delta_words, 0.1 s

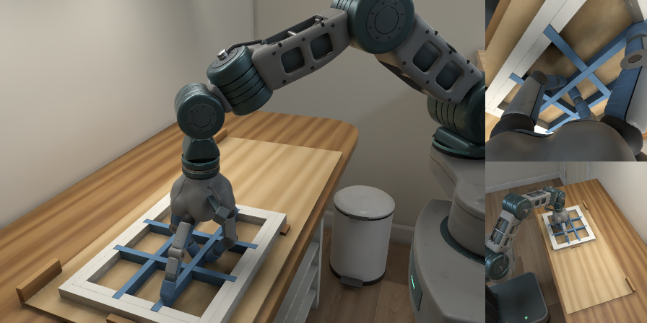R -83 455 591, -4 100 0, -92 -4 39, 9, tips 0 -12 156, 119 0 141, 0 17 157, -121 0 140. Camera 481, -1 43 90, 100 3 0

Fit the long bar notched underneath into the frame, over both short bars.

R down 1 away 1 tipnear 1 open 16t500488500i501500500m500509500r498500499
